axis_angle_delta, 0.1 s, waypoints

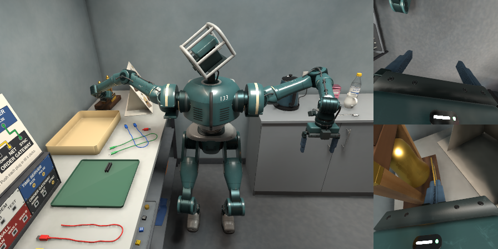R -382 -726 73, -81 6 -59, 8 100 0, 2. L 295 454 116, 0 0 -100, 0 100 0, 110. Base. Camera 1214 2 750, -87 -10 -49, -9 100 -4

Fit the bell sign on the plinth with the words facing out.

right position: 0.0 0.0 0.0; rotation: -0.13 -0.99 -0.01 1.4; gripper: 0.0
left position: 0.0 0.0 0.0
base: 0.0 0.0 0.0
